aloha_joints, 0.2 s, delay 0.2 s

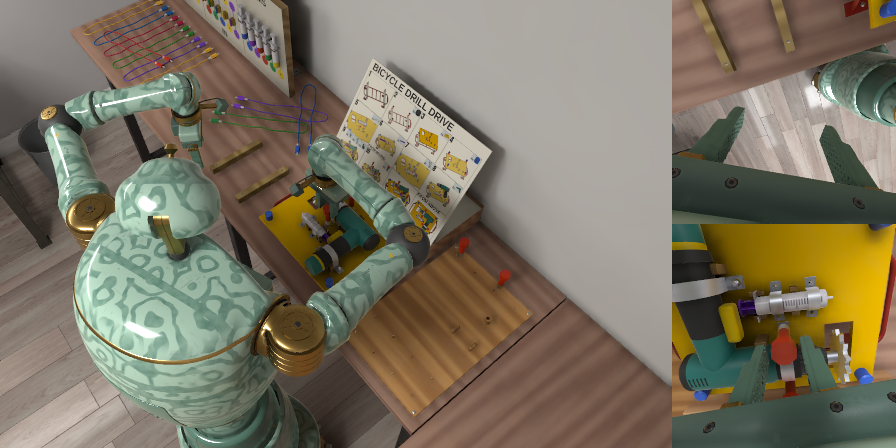R joints 88 18 -83 92 121 -116 -55, 472 -45 149, 0 0 -100, 24 97 0, 34. L joints 94 65 -77 118 138 -125 46, 407 302 226, 0 -1 -100, -78 -62 0, 81. Torso joints 364. Base. Camera -256 -516 1349, 48 29 -83, 52 -85 0
[1.642, 1.135, -1.345, 2.060, 2.417, -2.174, 0.796, 0.74, 1.527, 0.319, -1.448, 1.604, 2.111, -2.024, -0.956, 0.31, 0.364, 0.000, 0.000, 0.000]

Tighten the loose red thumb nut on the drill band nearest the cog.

[1.642, 1.135, -1.345, 2.060, 2.417, -2.174, 0.795, 0.74, 1.430, 0.298, -1.319, 1.596, 2.113, -2.183, -1.737, 0.31, 0.364, 0.000, 0.000, 0.000]
